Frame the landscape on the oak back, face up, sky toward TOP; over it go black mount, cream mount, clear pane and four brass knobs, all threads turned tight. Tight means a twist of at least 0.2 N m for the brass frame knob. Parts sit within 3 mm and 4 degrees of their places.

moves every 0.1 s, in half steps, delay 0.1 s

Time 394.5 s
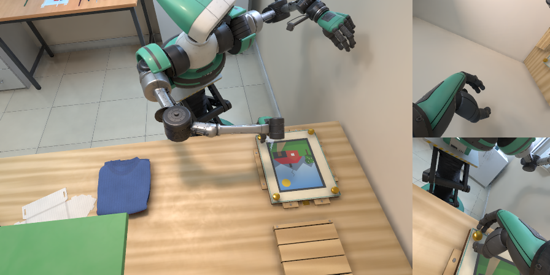C555 R545719402500600500491500600031t515524625i524570625m506570625r490540561l479540555e470665382 L615646446561564454497560580043t515482625i524424625m506424625r490459566l479461560e582674559

R500500500498382500500r500500502
R500498500496384501500e568480558
R500498500496384501500r500501502e550458552
R500498498496384499500e534448539
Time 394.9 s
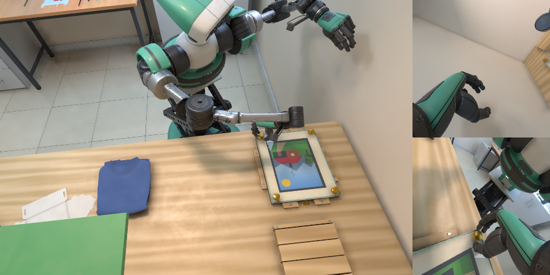C555 R546719402500600502420499559029t515524624i524569625m506569625r490539564l478539559e487664393 L615646446561564454497560580043t515482625i524424625m506424625r490459566l479461560e582674559

R498498499498384500500
R496502499498384500500e498476500
R498502499498382500500e484490483
R500500498500384500500e472494472
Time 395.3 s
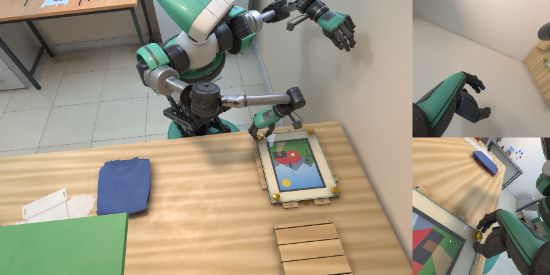C555 R545719402500600501402500480029t515525624i524569625m506569625r490540566l478539559e490656398 L615646446561564454497560580043t515482625i524424625m506424625r490459566l479461560e582674559

R500498498500384500500
R498500499500384500500
R498500499500384500500e444454466
R498502500500386500500
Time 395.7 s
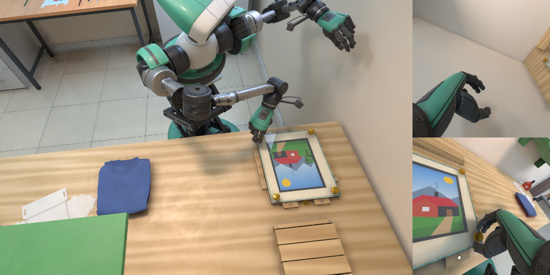C555 R545719402500600500451500413029t515525624i524569625m506569625r490540566l478539559e483651392 L615646446561564454497560580043t515482625i524424625m506424625r490459566l479461560e582675559

R496504501500388500500
R496504501500422502500
hold
R502498500502494500500
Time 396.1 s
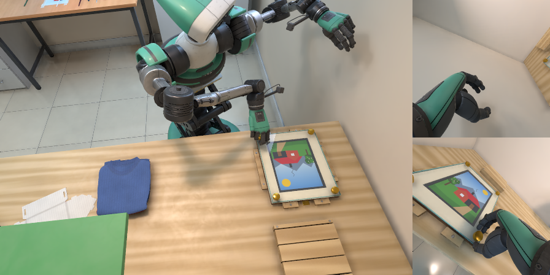C555 R545720402499600500523500403029t515525624i524569625m506569625r490540566l478539559e470645385 L615646446561564454497560580043t515482625i524424625m506424625r490459566l479461560e582674559

hold
hold
R498500500500502500500t500502500i500499500m500499500
Rt500507500i500494500m500494500
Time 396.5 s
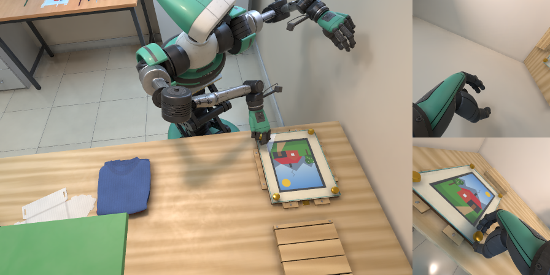C555 R545720402500600500526500403029t515525624i524569625m506569625r490540566l478539559e469645384 L615646446561564454497560580043t515482625i524424625m506424625r490459566l479461560e582674559

R500502500500502500500t500512500i500489500m500489500
R500502500500510500500t500510498i499496499m500496499r500500499
R500500500500550500500t502523491i498492497m500493496r500500497l501501498
R500500500500592500500t505537481i497485493m499488492
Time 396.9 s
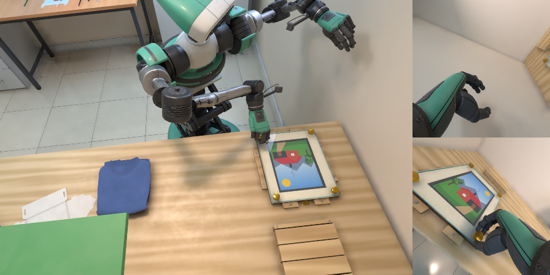C555 R545720402500600500523500403019t515529625i525563626m506561625r490540566l478539559e470645385 L615646446561564454497560580043t515482625i524424625m506424625r490459566l479461560e582674559

R504498499498616500500t506539479i497482492m499486492r500500497l501501497e575524545
R504496499498622500500t508540480i497479492m499484493r500500497e570520549
R504494499498624500500t510539480l500500498e554548536
R501494498498616500500r500500497l500500498
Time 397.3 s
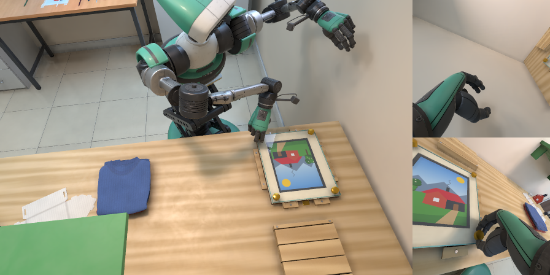C555 R545721402500600501450500413014t511533623i524563624m505561623r490540562l479540556e483650393 L615646446561564454497560580043t515482625i524424625m506424625r490459566l479461560e582674559

R500496498498574500500m500483492l500500498e521522518
Rr500501497l500501498
R499494496500506498500
Rt512537480i495478491m502489494r500501498l500501498
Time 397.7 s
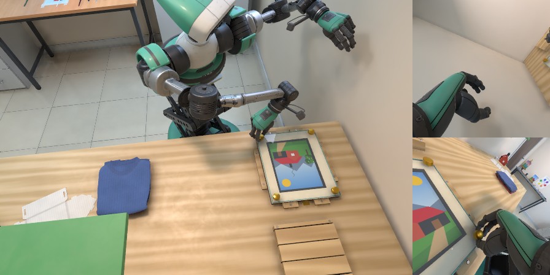C555 R545721403499600500413499451012t511534623i525563625m503557623r490540559l479540554e489656396 L615646446561564454497560580043t515482625i524424625m506424625r490459566l479461560e582674559

Rt509529488i496483494m502491496
R499496494500500500500t503510497i498494498m501497499r500499500l500499500
R501496494500498500500t499500500i500501500m499500500l500499501
R501496494t499499500m499501500r500500501
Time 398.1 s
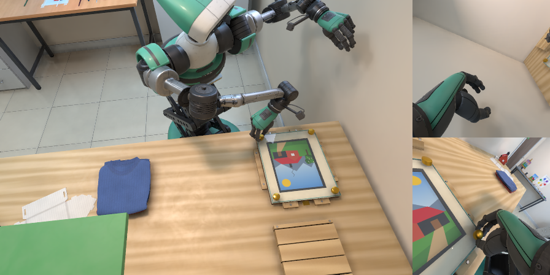C555 R545720403500600500412500452013t512533623i526563625m505558623r490541557l478541552e489656396 L615646446561564454497560580043t515482625i524424625m506424625r490459566l479461560e582674559

R501496494500490500500t500499499i500502500m499502499
R499496494500452500500t500499499i500502500m499502499e484498483
R499496496500418498500t501495500i500506500m499506500r500500501l500500501e472472478
R498498499500436500500t503495500i499504500m501508501r500500502l501499502e479460489
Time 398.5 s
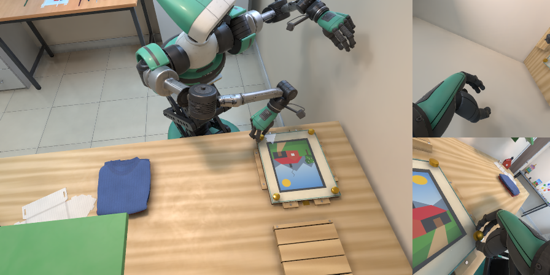C555 R545720402499600500420500440019t510529623i526565625m503561623r491541558l478540553e488656395 L615646446561564454497560580043t515482625i524424625m506424625r490459566l479461560e582674559

R498498500500474500500t504495501i498502500m503509502l501498503
Rm503504501r499501504l501498503
Rt502500501m502501501r499500504l500500502
Rt501503500i499498500m501498500r500500505l500501504
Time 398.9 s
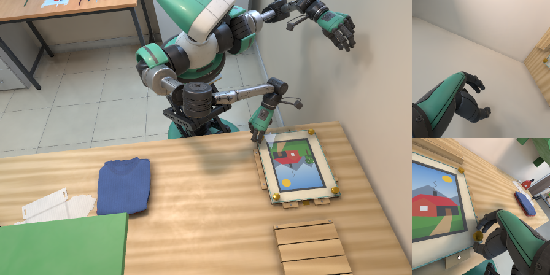C555 R545720402500600500441500419031t514523624i524569625m505570625r490541561l479538556e485651394 L615646446561564454497560580043t515482625i524424625m506424625r490459566l479461560e582674559

Rt501509500i500493500m501493500
R500498500500502500500t500512500i500489500m501489500e503492505
R501500498t500505499i500498500m500498500e503490505
R501500498500502500500t502518494i498494497m499495497r500500498l500500498e503496503
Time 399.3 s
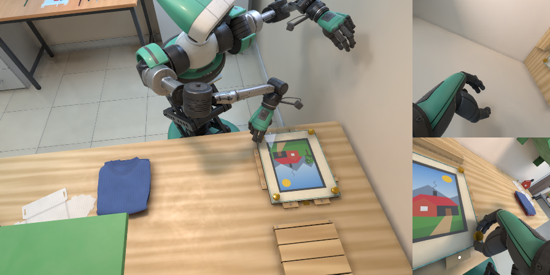C555 R545720402500600500440500420020t515528625i524564626m506564625r490541566l479539560e485650394 L615646446561564454497560580043t515482625i524424625m506424625r490459566l479461560e582674559

R502502500500502500500t504533485i497488494m499488493r500500497e502508500
Rt506539481i497483493m499484492l501500497e499512496
R500498498500502500500t506538480i498482493m500484492r500500497l501501497
R499498496t506539480i497480492m500481491r500500497
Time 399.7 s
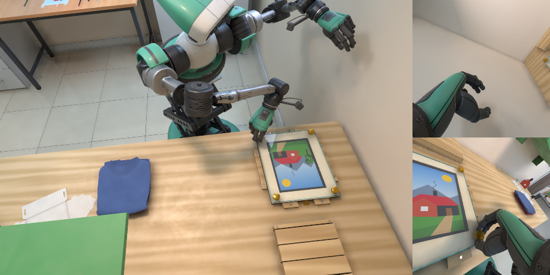C555 R546720402500600500439500420016t514532623i523563624m506563624r490541563l479539558e485651394 L615646446561564454497560580043t515482625i524424625m506424625r490459566l479461560e582674559

R501498496500504500500l500500498
R501498496500510498500r499500497l500500498
R501498496500546498500e514536505
R501498496500578500500t507540479i497481493r500501497l500501498e524540515
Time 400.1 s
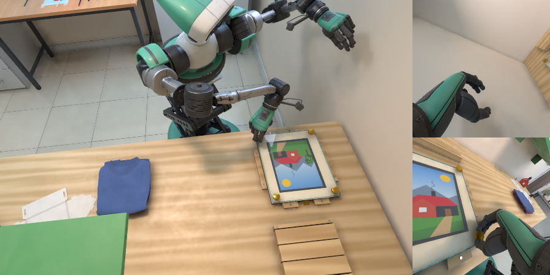C555 R545720402500600500437500423016t514532624i523562624m508563624r490541560l479540555e486652394 L615646446561564454497560580043t515482625i524424625m506424625r490459566l479461560e582674559

R501498496500562500500
R501498498498526500500t511540479r500501498l500501498
R500498498
hold
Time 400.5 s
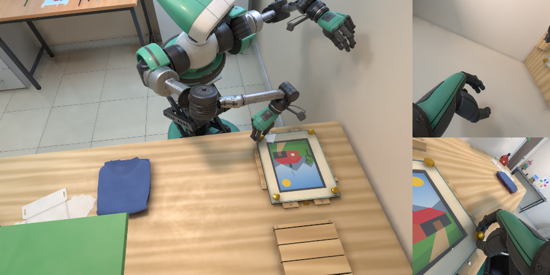C555 R546720402499600500413499451016t509532623i524562624m509564624r490541557l478541553e489657396 L615646446561564454497560580043t515482625i524424625m506424625r490459566l479461560e582674559

R500498498501504498500t514540479m496480490r500501499l500501499
R499498496501516498500e505494503
R499498496500528500500
R499498496500522500500m501483491
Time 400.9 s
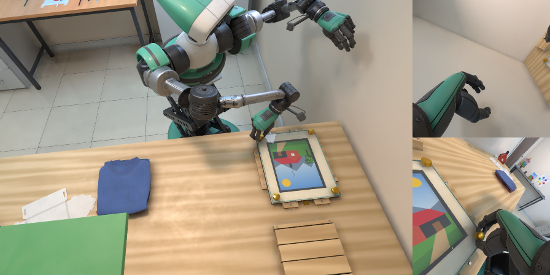C555 R546721402500600500410500455015t512532623i524562625m504562624r490542556l478542551e489657397 L615646446561564454497560580043t515482625i524424625m506424625r490459566l479461560e582674559

R500498498500510500500
hold
hold
R497498497500516498500e500494500
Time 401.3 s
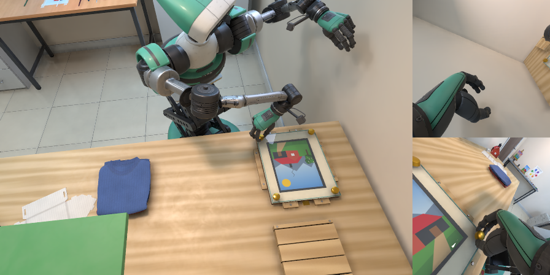C555 R546721402499600500407499464014t512533623i524562625m503561624r490542556l478542551e490657398 L615646446561564454497560580043t515482625i524424625m506424625r490459566l479461560e582674559

R497498497500526498500
R497498497500522500500t512539479i497480492m502483492r499501500
hold
hold
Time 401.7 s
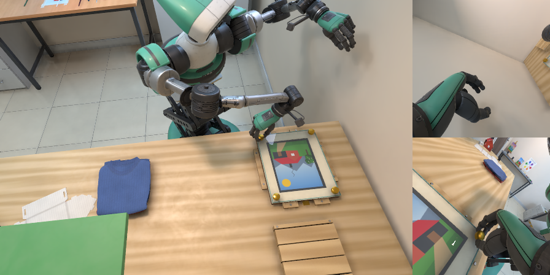C555 R546721402500600500403500475014t512532623i524562625m503562624r490543556l478542551e491657398 L615646446561564454497560580043t515482625i524424625m506424625r490459566l479461560e582674559

R499498496
R499498496500504500500
R499498496500514500500e499494502
R499498496500524498500
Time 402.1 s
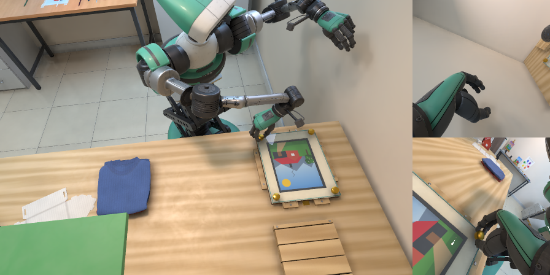C555 R546721402499600500403499478014t513532623i525561625m505562624r489543556l478542551e491657398 L615646446561564454497560580043t515482625i524424625m506424625r490459566l479461560e582674559

R499498496500520498500
hold
R499498496500504500500t514538480
hold
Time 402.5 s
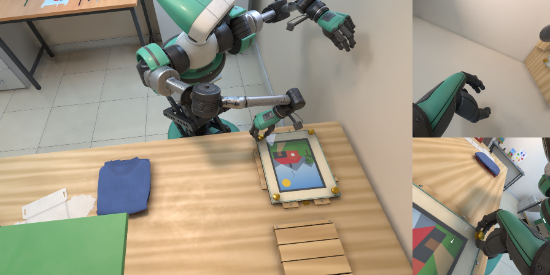C555 R546721402500600500401500487014t512532623i525561624m505562624r489543556l478542551e491657399 L615646446561564454497560580043t515482625i524424625m506424625r490459566l479461560e582674559

hold
R497498497500516498500
R497498497500526498500
R499498496500522500500
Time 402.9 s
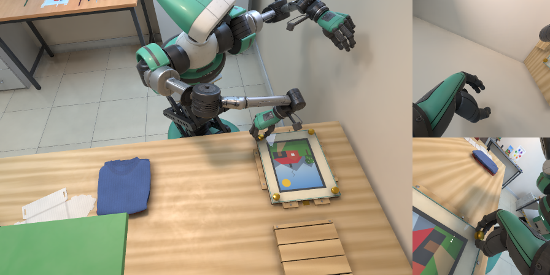C555 R546721402500600500400500494014t513532624i525561625m505562624r489543556l478542551e491658398 L615646446561564454497560580043t515482625i524424625m506424625r490459566l479461560e582674559

hold
hold
R497498497500518500500
R497498497500530500500e498500499
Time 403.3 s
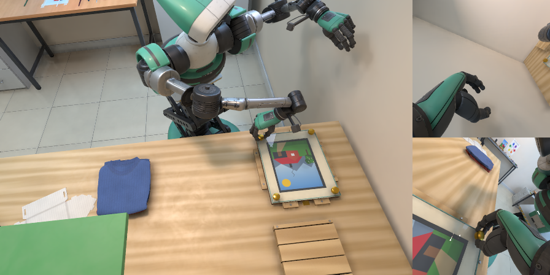C555 R546721402499600500400499501014t513532623i525561625m505562624r489543556l478542551e491658399 L615646446561564454497560580043t515482625i524424625m506424625r490459566l479461560e582674559

R497498497500524500500
hold
Rt515538480i495481491
hold
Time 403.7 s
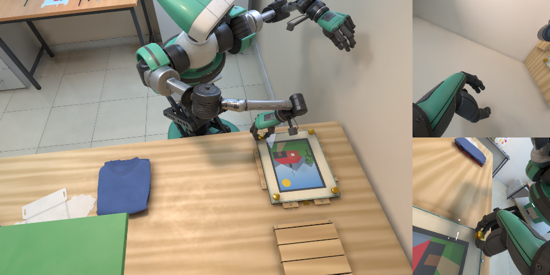C555 R546721402499600501401499513014t513532623i526560624m505562625r489543556l478542551e491659399 L615646446561564454497560580043t515482625i524424625m506424625r490459566l479461560e582674559

Rt512529488i496485494m500487494
Rt505511497i498495498m500495498
Rt500499500i500501500m500501500
R500498498500500498500t500499500i500502500m500501500
R500498498500490498500t501499500i500502500m500502500
R499496502500452500500t501499500i500502500m500502500
R499496504500420500500t502494500i500506501m500505500r500499501l500499501e498484499
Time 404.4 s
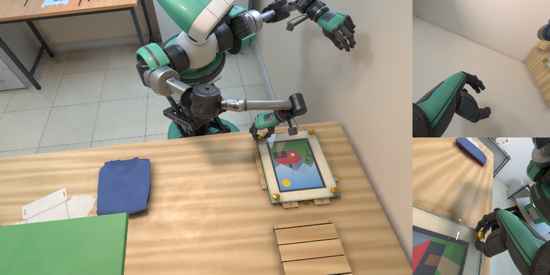C555 R545720401500600500401500510020t511529624i526562624m505565625r489543556l478542551e491658398 L615646445561564454497560580043t515482625i524424625m506424625r490459566l479461560e582674559

R499496506500438500500t502495500i499505501m501506500r500500503l500500503
R499498502500474500500t503496500m501503500r500498506l500499504
Rt502499500i499502500m501500500r500499503l501498506
Rt501501500i499501500r501497504l501498503
